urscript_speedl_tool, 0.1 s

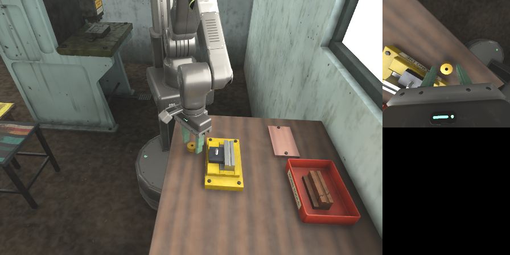R 6 535 556, 0 100 0, -65 0 76, 50. Camera 568, 0 65 76, 100 0 0

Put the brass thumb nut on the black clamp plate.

speedl(in_tool([-0.002, -0.004, 0.014, 0.00, 0.00, 0.00]), a=5)
rq_move(140)
